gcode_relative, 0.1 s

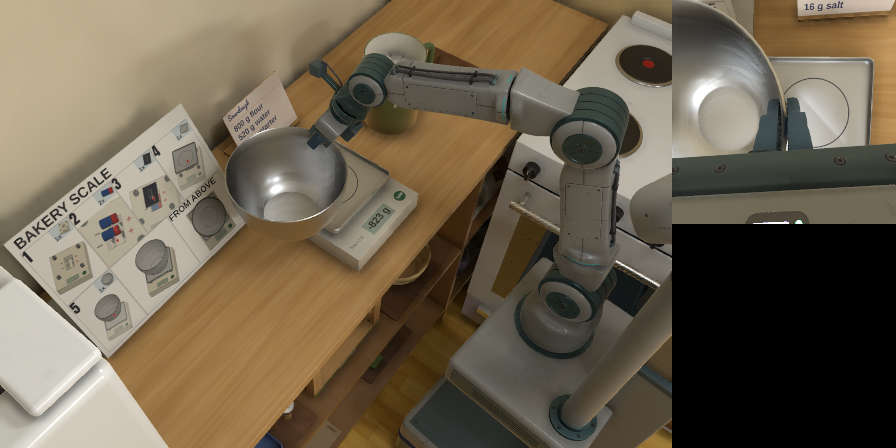R 592 163 233, 46 17 -87, 21 -97 -8, 6. Camera -37 769 1182, 40 -42 -82, -73 -69 0

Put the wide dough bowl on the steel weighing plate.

G91 G1 X1.1 Y-24.0 Z-0.8 A0.0 B0.0 C-2.3 S0.2
